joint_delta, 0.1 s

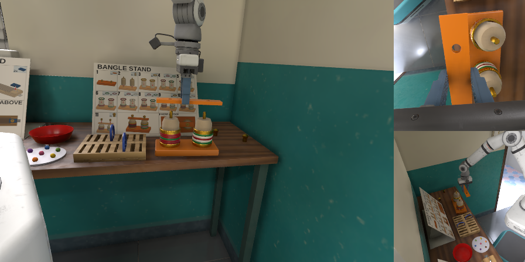R joints -21 30 105 0 46 53, 546 189 194, 0 0 -100, 52 85 0, 31. Torso joints 489. Base. Camera 164 -290 302, 64 70 -32, 75 -66 7

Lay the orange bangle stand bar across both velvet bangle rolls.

R496507490500504504492 B500500500
